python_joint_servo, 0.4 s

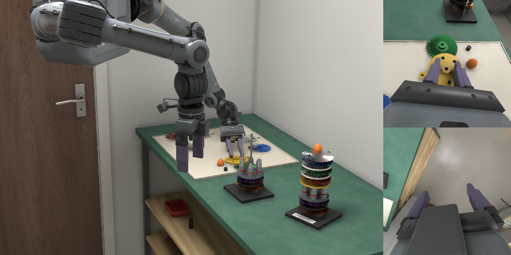R joints 103 47 -116 107 -71 3 149, 463 -266 309, 0 0 -100, 0 -100 0, 94. L joints 32 62 -110 55 32 45 -118, 355 467 37, 44 -66 -61, -84 -54 -2, 34. Torso joints 731. Base. Camera 1003 -1564 893, -36 87 -33, 92 38 0
right.servo_j([1.791, 0.815, -2.033, 1.866, -1.241, 0.058, 2.597])
right.gripper.move(0.094)
left.servo_j([0.557, 1.086, -1.914, 0.968, 0.555, 0.782, -2.055])
left.gripper.move(0.034)
torso.move(0.731)
base.move(0.000, 0.000, 0.000)

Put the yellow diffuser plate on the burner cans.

left.servo_j([0.518, 1.060, -1.880, 0.920, 0.583, 0.806, -2.040])
